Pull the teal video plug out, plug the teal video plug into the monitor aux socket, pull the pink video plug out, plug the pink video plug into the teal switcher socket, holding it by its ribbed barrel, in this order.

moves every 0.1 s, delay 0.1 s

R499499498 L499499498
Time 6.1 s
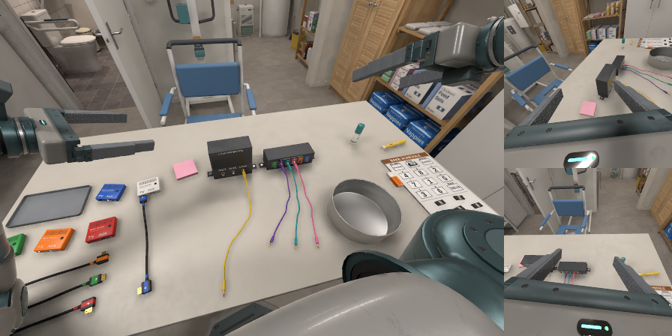C549 R573551360471561574596520520128e659536264 L431575345560545566572506431128e374615256

B498502499
B494509497
L500499498 B487518495
B481528492
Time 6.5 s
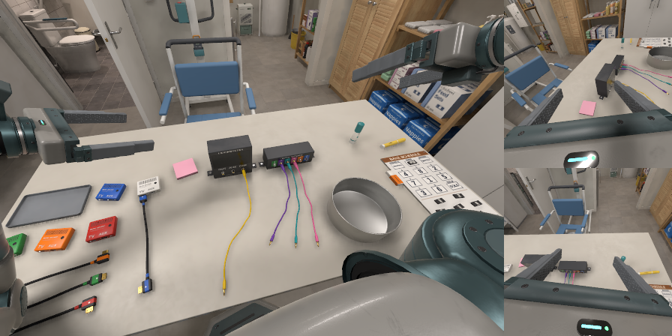C549 R573551360471561574596521520128e659536264 L430575344560546566572506431128e373615256

B475536489
R499497496 B470544487
B465549486
B462554484
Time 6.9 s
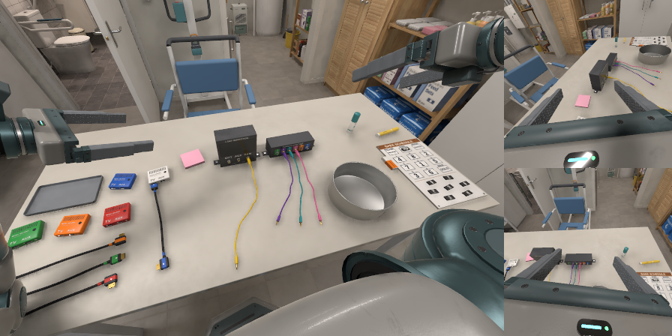C549 R573551360471561574596521520128e660536267 L431575344560546566572506431128e374615258

B460557483
B460558482
B460558483
B461556483
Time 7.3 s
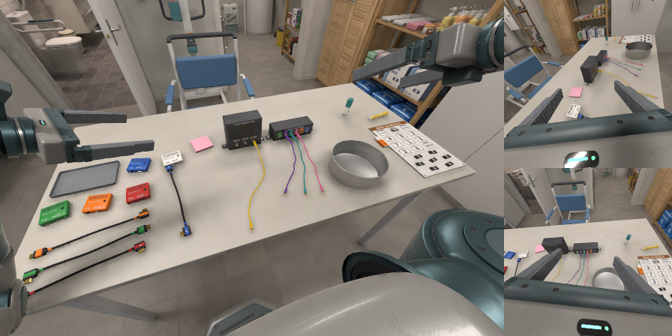C549 R573551360471561574596520520128e659536264 L431575345560545566572506431128e374615257

B463553484
B467548485
B471542488
B476534490
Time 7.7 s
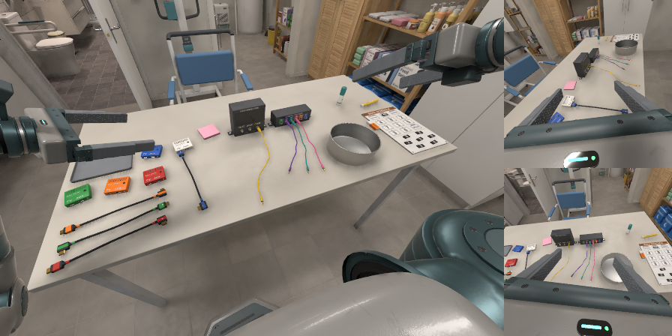C549 R574551360471561574596520520128e660536268 L431575345560545566572506431128e375615259

B482525492
B489516495
hold
hold
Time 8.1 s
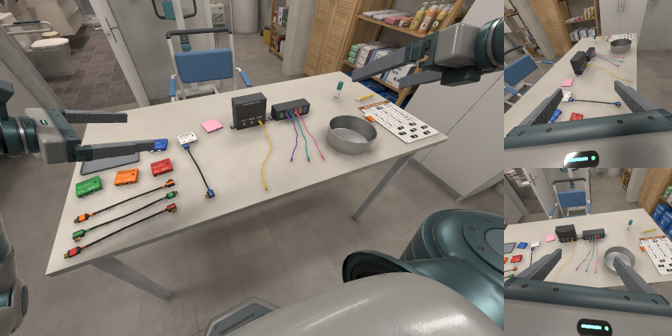C549 R574551361471561574596520520128e659536265 L431575345560545566572506431128e374615258

hold
hold
hold
hold
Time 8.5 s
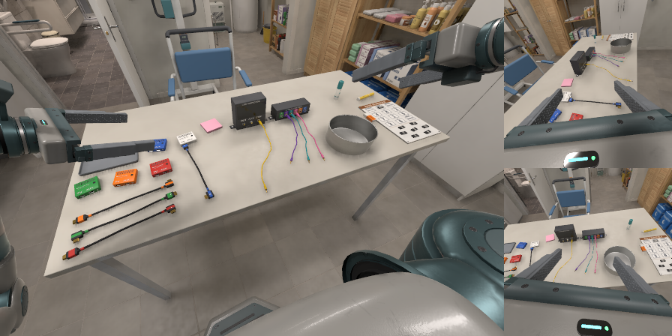C549 R574551360471561574596521520128e659536264 L431575345560546566572506431128e373615256

hold
hold
hold
hold
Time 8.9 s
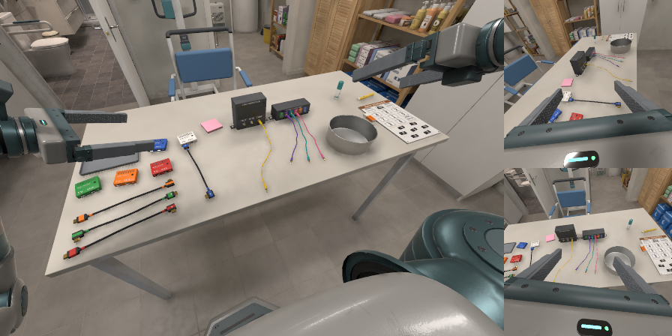C549 R574551360471561574596520520128e659536264 L431575345560546566572506431128e374615256

hold
R497507507501499499484
R494517518501499499467
R490530534501498498500
R487540547502498497484
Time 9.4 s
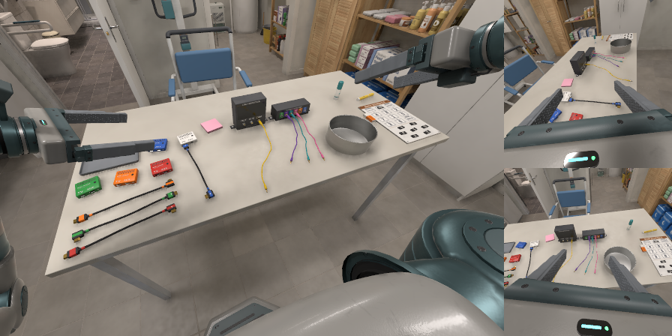C549 R573554364471561574596520521095e659537269 L431575345560545566572506431128e374615257

R484548556502497496500
R483552561503497496484
R482553563503496496500
R482553564503496496484
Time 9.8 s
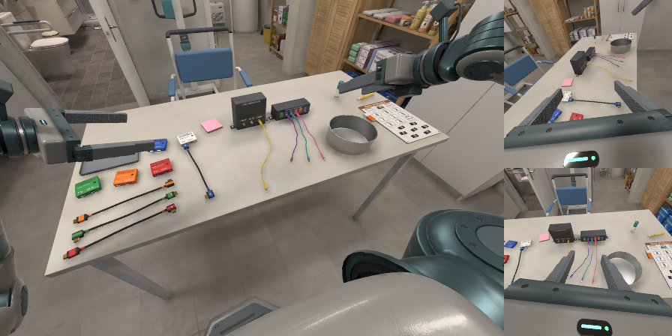C549 R568570382471561574596516525063e656540286 L431575345560546566572506431128e374615256

R482553564503497495500
R482554564504497495483
R482555563504497495500
R482555563504497496484
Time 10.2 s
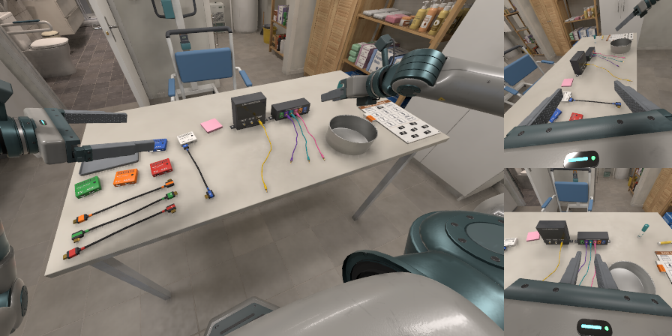C549 R563585401471560574595511529030e651547300 L431575344560546566572506431128e374615256

R482556562503497496500
R482557560503496496500
R483556556503496495500
R484554550504497495500e467533538
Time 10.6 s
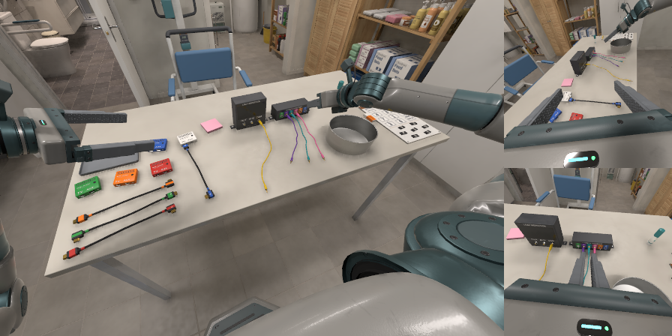C549 R556607424470559575594505534014e639561320 L431575344560546566572506431128e374615256

R486546540503498496500
R489536530
R493523519502499499500
R496513511
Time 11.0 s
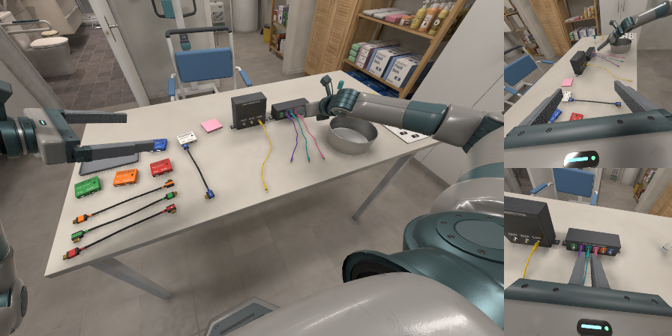C549 R552622437470559575593500536014e631568328 L431575344560546566572506431128e374615256

hold
R499501501
hold
hold
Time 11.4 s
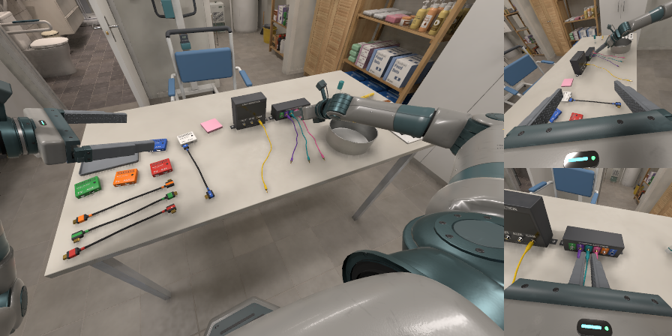C549 R551625440470558576593500537014e630570329 L431575344560546566572506431128e374615256

hold
hold
R499497498
R499496498
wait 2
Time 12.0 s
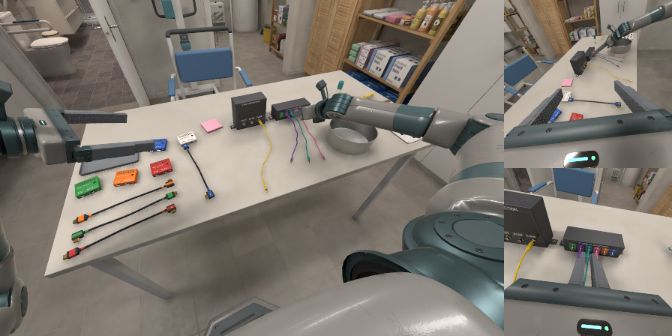C549 R551624440470558576593500537014e630570329 L431575344560546566572506431128e374615256

hold
R498504504
R497510509
R494516513
R494518515
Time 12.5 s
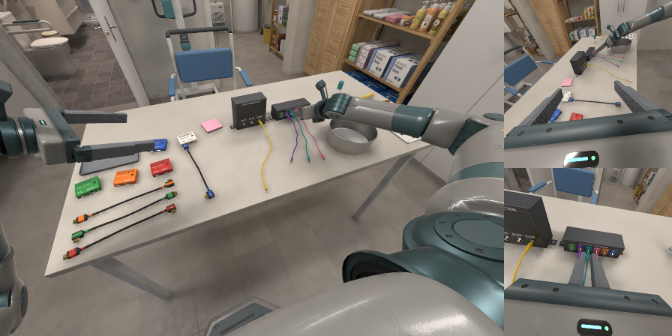C549 R550626442470558576593500537014e628571330 L431575344560546566572506431128e374615256

R493517514
R495514513
R496510508
R498505504
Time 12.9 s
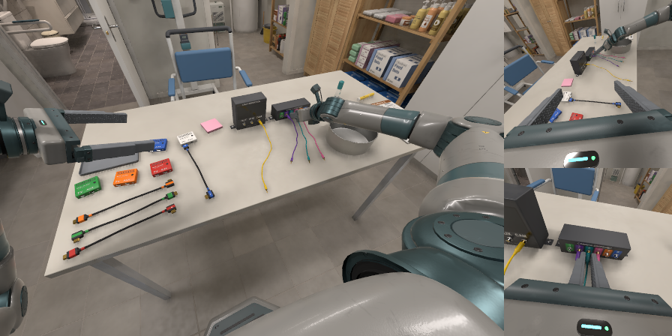C549 R549632446470558576593500537014e625574333 L431575344560546566572506431128e374615256

R499502501
hold
hold
R499498499
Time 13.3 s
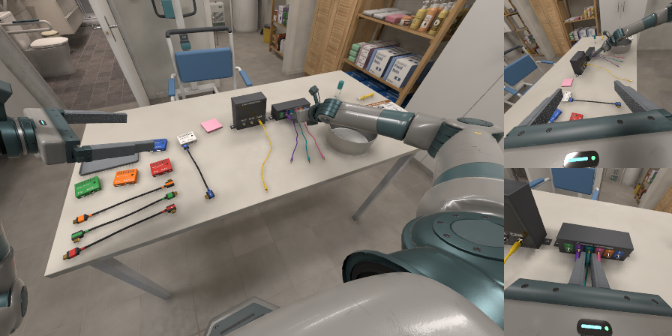C549 R548634447470558576593500537014e624576334 L431575344560546566572506431128e374615256

hold
hold
R500498499500500500486
hold
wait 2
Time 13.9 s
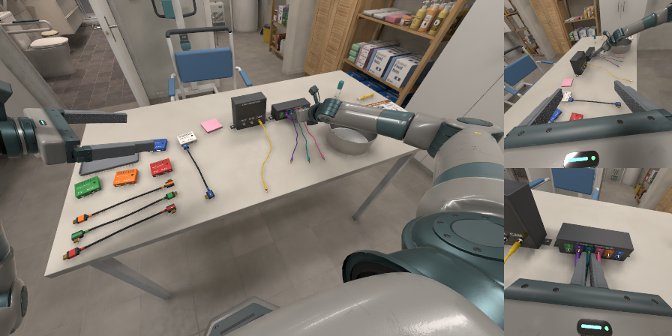C549 R548634448470558576593500537010e623576334 L431575344560546566572506431128e374615256

R501498495
R504499488499501500500
R507498480
R509496471
R507488468
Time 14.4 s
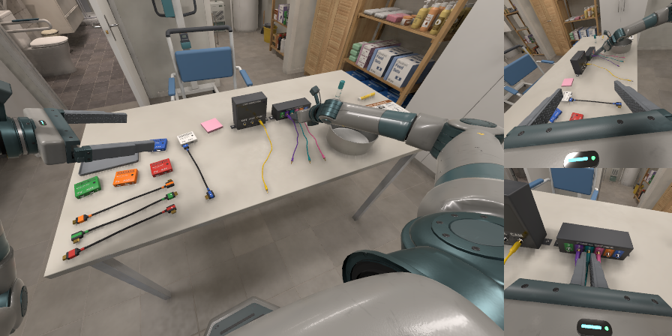C549 R550633444471558576593500536010e626575330 L431575344560546566572506431128e374615255

R500475472500499500500
R487464482e504486500
R473461486
R461465484
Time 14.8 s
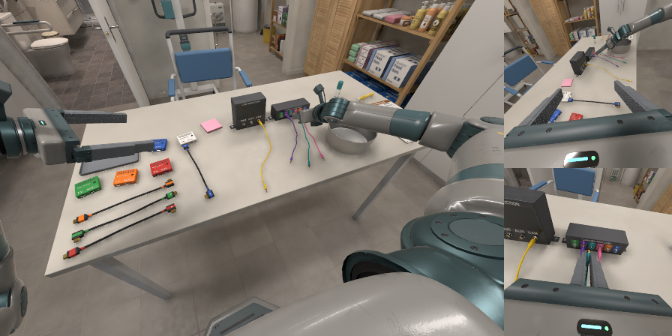C549 R547624437470558576593500536010e629570329 L431575344560546566572506431128e373615256

R451475479
R443485476
R437492474
R436496474e463518526
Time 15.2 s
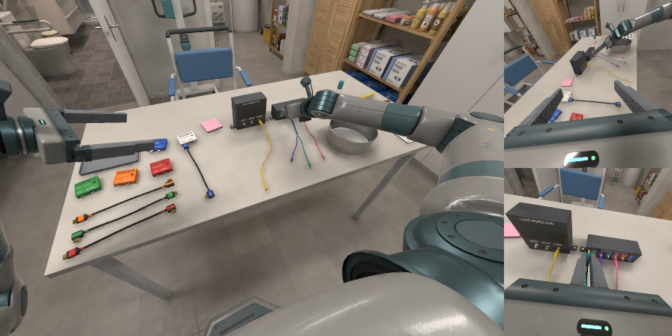C549 R530618430470558576593500536010e623573335 L431575344560546566572506431128e374615256

R438500475e462518525
R444506478
R452518482
R463528488
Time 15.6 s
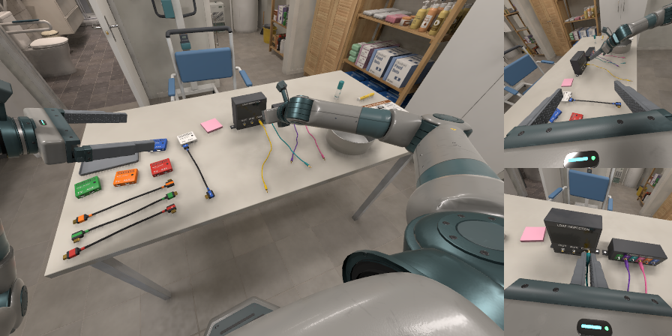C549 R513619424470558576593500536010e614578341 L431575344560546566572506431128e374615256

R474535494
R484532500
R490524504
R493513506
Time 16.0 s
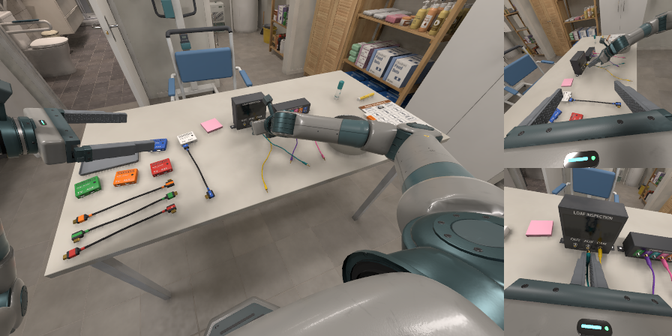C549 R504631422470558576593500536010e605587343 L431575344560546566572506431128e374615256

R496505505
R497501503
R499499501
hold
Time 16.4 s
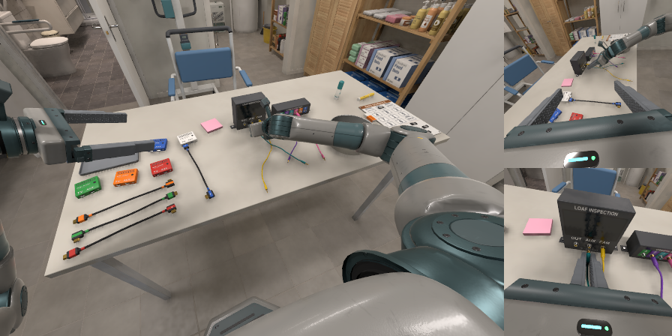C549 R503632424470558576593500536010e603588344 L431575344560546566572506431128e374615256

hold
hold
hold
hold
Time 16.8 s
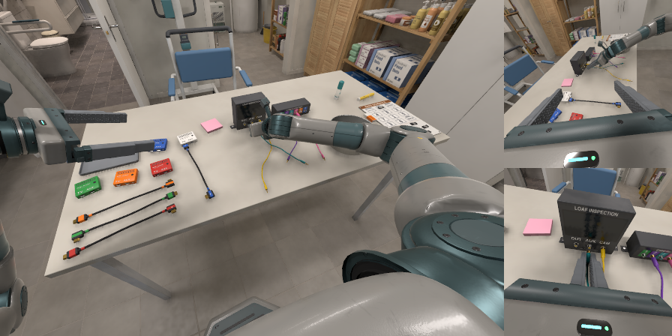C549 R503632424470558576593500536010e603588344 L431575344560546566572506431128e374615256

hold
R499499501
R499499503e497497503
R498499505
R498499506
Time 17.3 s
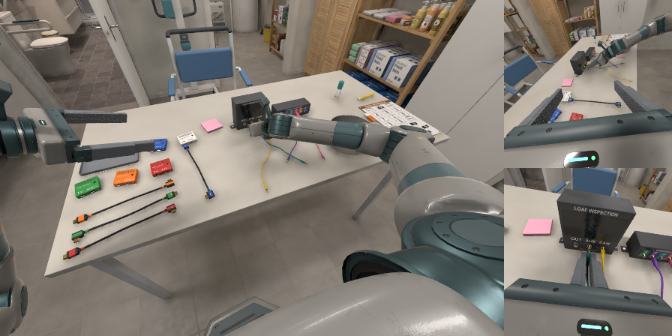C549 R503632425470558576593500536010e603588344 L431575344560546566572506431128e374615256

R497499507
R496498509501500500500
R494498515
R491498522502500500500
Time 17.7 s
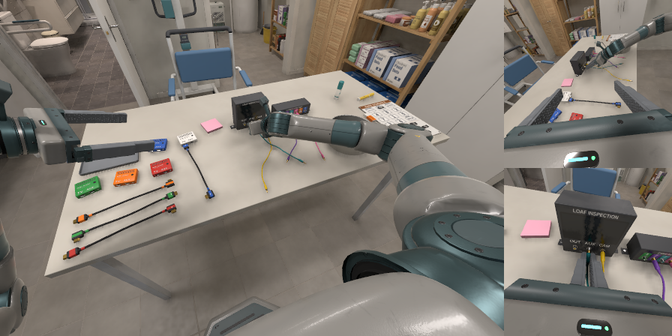C549 R502633427470558576593500536010e601588346 L431575344560545566572506431128e374615256

R492498520
hold
R499498504
R502498496501500501500
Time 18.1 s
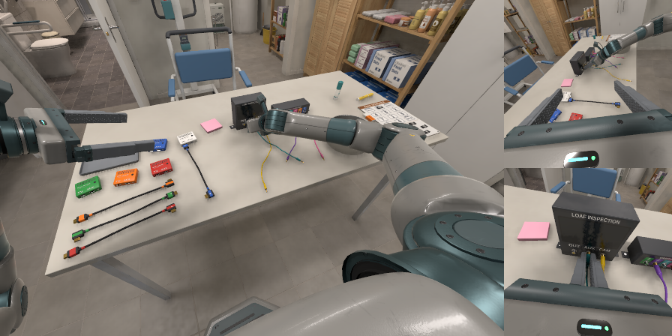C549 R500633431471558576593499537010e598588347 L431575345560545566572506431128e374615257

R502498494500500500500
hold
hold
hold
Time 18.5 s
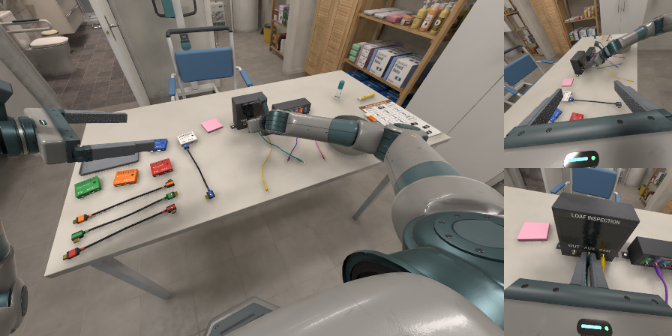C549 R501632429471558576593499536010e600588345 L431575344560546566572506431128e374615255

hold
hold
R500498497500500500510
R499497498500500500506
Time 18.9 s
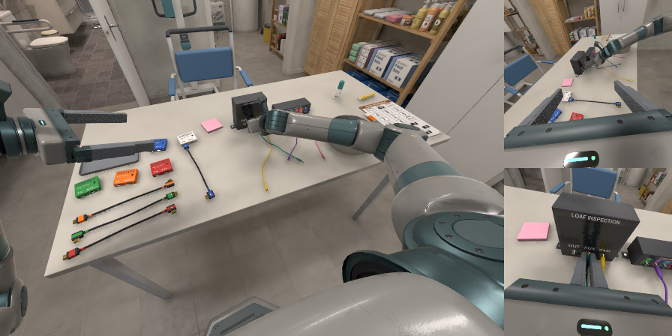C549 R501633430471558576593499536010e600588345 L431575344560546566572506431128e374615255

R501491497
R502484494
R505475488e508486501
R509469485
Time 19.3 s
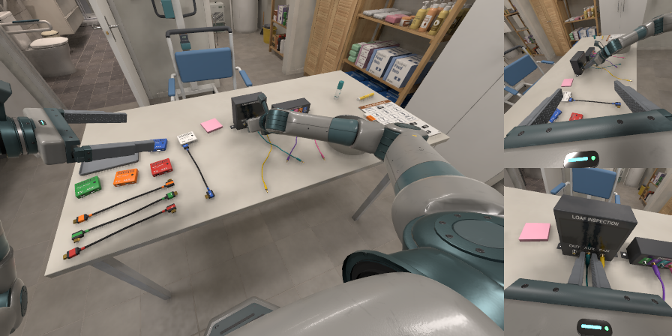C549 R501631429471558576593499536016e600588346 L431575344560545566572506431128e374615256

R522471489
R534476496
R549487506
R557494513
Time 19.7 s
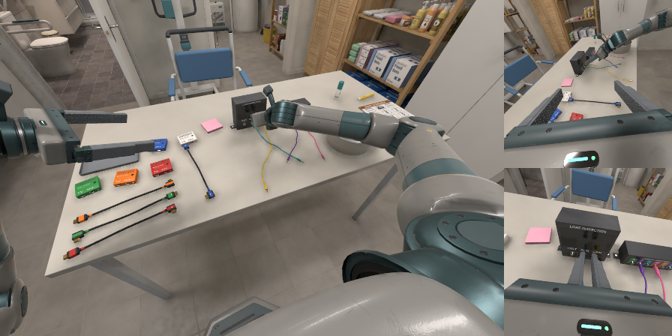C549 R509621426471558576593499536016e610580343 L431575344560545566572506431128e374615256

R562499518e539480478
R563500519
R563500519
R563500519
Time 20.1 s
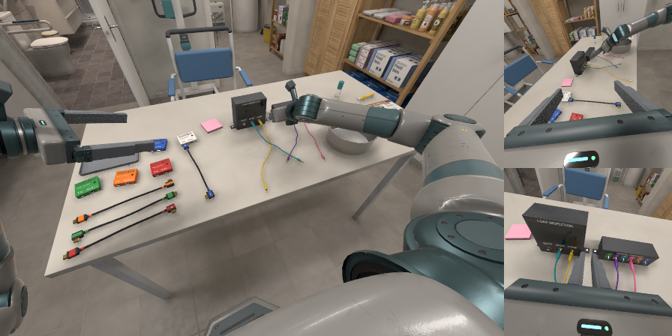C549 R526621431471558576593499536016e619575337 L431575344560545566572506431128e374615256

R560500518
R555501516
R546504515
R537507514500500500500
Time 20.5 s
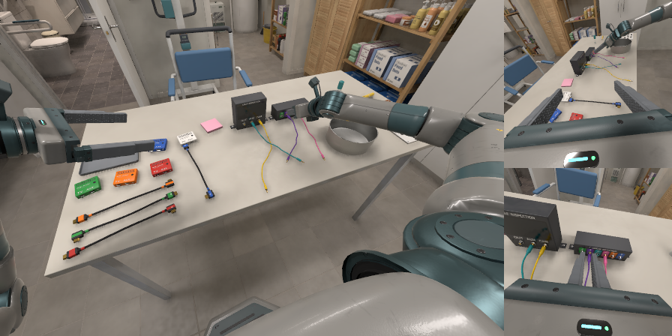C549 R548622438471558576593500536016e630569329 L431575344560546566572506431128e374615256

R525510513
R514512510
R506510506
R502506503
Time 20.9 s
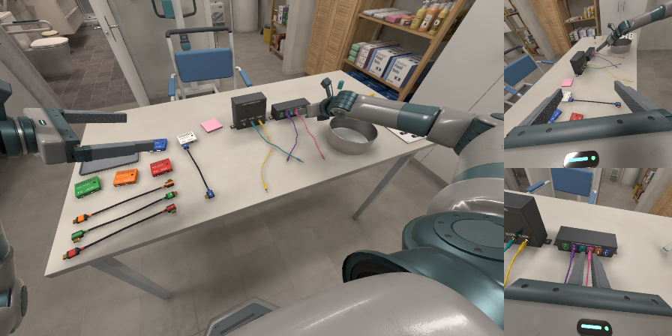C549 R556625443470558576593500537016e631570328 L431575344560546566572506431128e374615256

R501502500
R500500499
hold
hold
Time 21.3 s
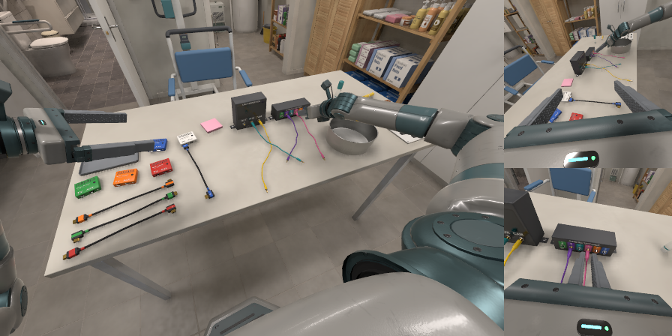C549 R557627443471558576593500536016e631570328 L431575344560546566572506431128e374615256

R497503503e495500505
R496508507
R494512511
R494514513
R494514512
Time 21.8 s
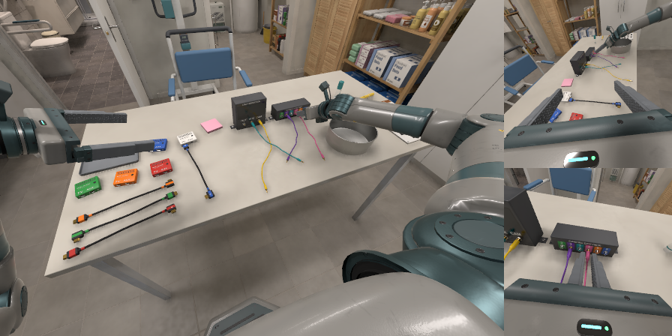C549 R556630446470558576593500536016e628572331 L431575344560546566572506431128e374615256

R495512511
R496507508
R497503504
R499501501
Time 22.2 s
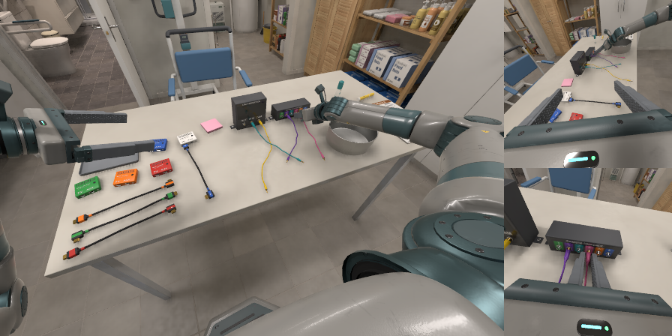C549 R554634450470558576593500536016e625574333 L431575344560546566572506431128e374615256

hold
hold
hold
R499498499500500500484
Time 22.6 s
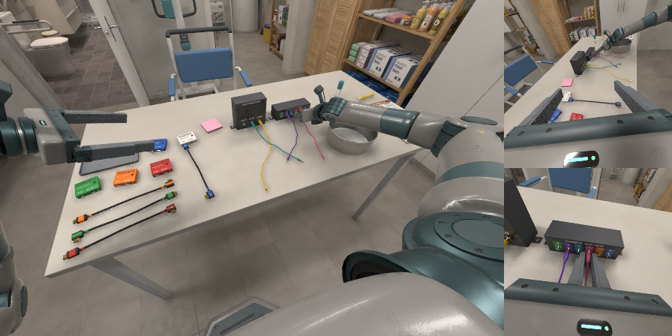C549 R554634450471558576593500536016e624574333 L431575344560546566572506431128e374615256

hold
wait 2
R500498498
R503498493
R506498487
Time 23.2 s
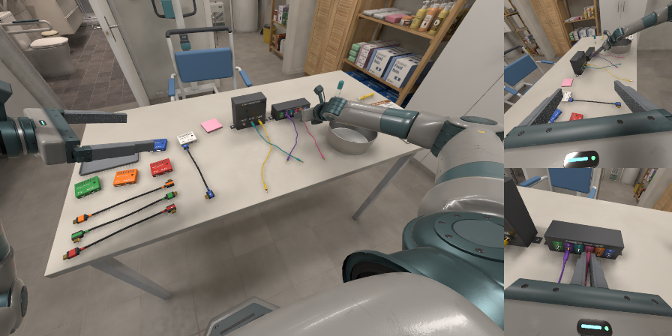C549 R554634450471558576593500536010e624574333 L431575344560546566572506431128e374615256

R508498481
R508498474
R504498471
R497498473
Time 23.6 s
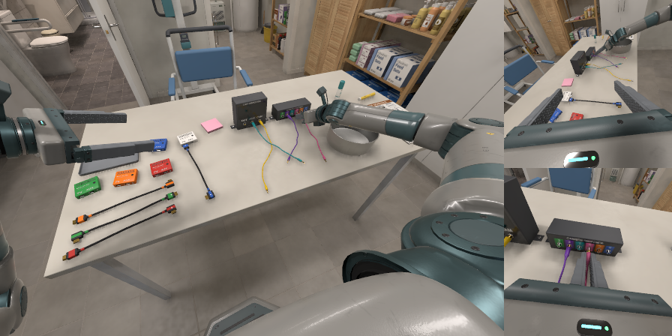C549 R556634445471558576593500536010e627574330 L431575344560546566572506431128e374615255

R487499485
R482501494
R484501501
R489499504
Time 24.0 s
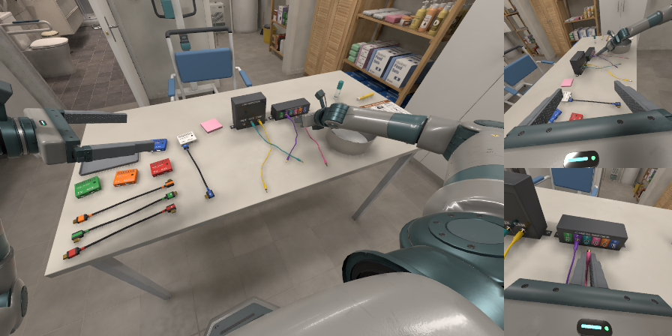C549 R552634441471558576593500536010e629574329 L431575344560546566572506431128e374615256

R494498505
hold
R498498502
hold
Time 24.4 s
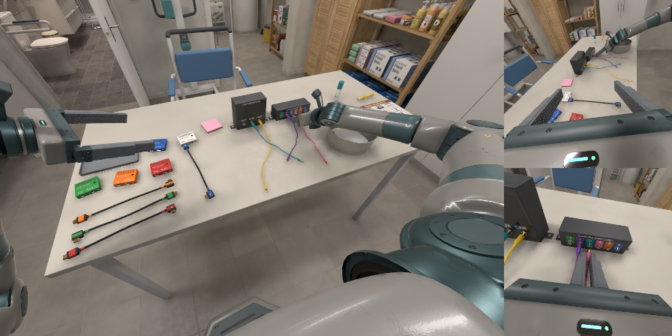C549 R550635443471558576593500536010e627575331 L431575344560546566572506431128e374615256

hold
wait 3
R499498500
R498498501
R497498503
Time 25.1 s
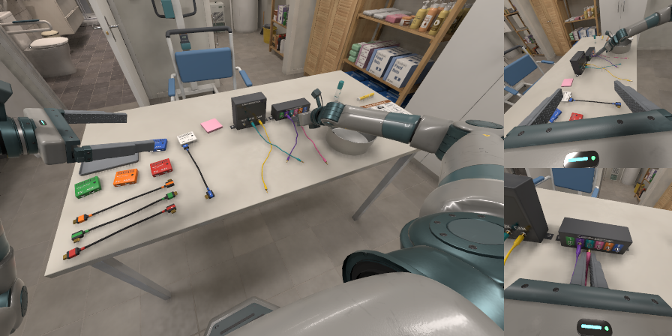C549 R550634443471558576593500536010e627575331 L431575344560546566572506431128e374615256

R497499505
R496499506
R496498508501500500500
R492498514e487502511
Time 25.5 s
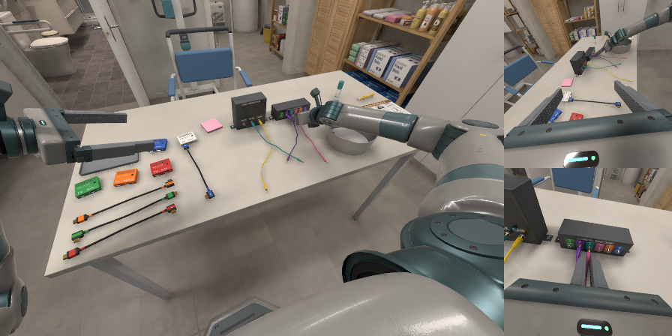C549 R549634445471558576593500536010e625576332 L431575344560546566572506431128e374615256

R490498520502500501500
R490498519
hold
R498498504501500500500
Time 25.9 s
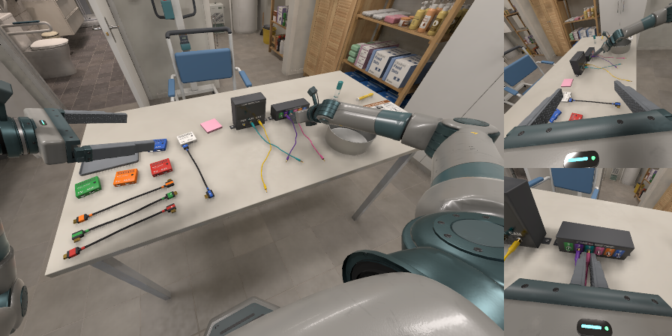C549 R548635449470558576593500536010e622576336 L431575345560545566572506431128e373615257

R502498496500500500500
R502498494
hold
hold
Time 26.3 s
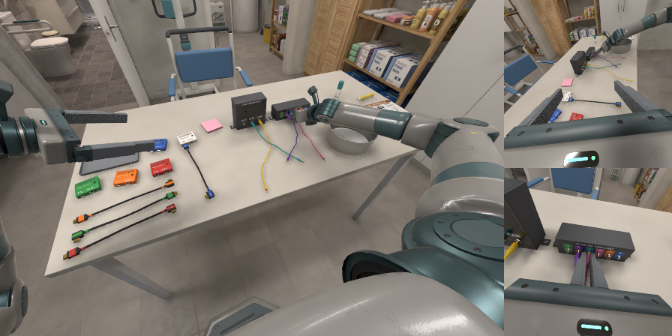C549 R548634448471558576593500536010e623576334 L431576344560546566572506431128e374615256

R500498496
hold
hold
R499498497500500500510
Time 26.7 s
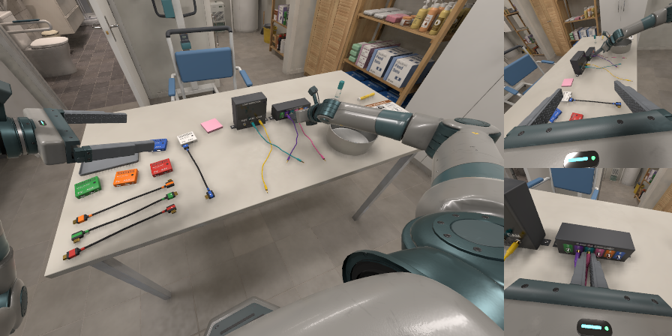C549 R548634448471558576593500536010e623576334 L431575344560546566572506431128e374615255

R499497498500500500504
R500490495
R503482490
R506472484
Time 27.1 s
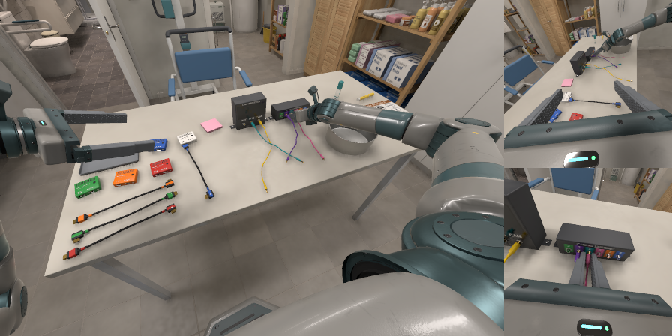C549 R548632447471558576593500536014e624575333 L431575344560546566572506431128e374615256

R507464479500500500540
R508457476500500500540
R508455476500500500540
R508457477500500500540
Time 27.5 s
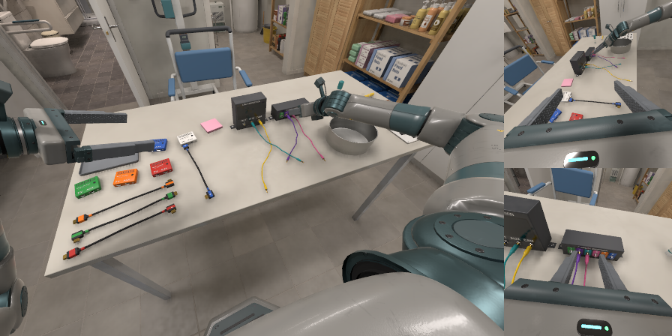C549 R551622441471558576593500536068e628571330 L431575344560546566572506431128e374615256

R507462480499499500540
R505470484499499500534
R503478489
R501487493
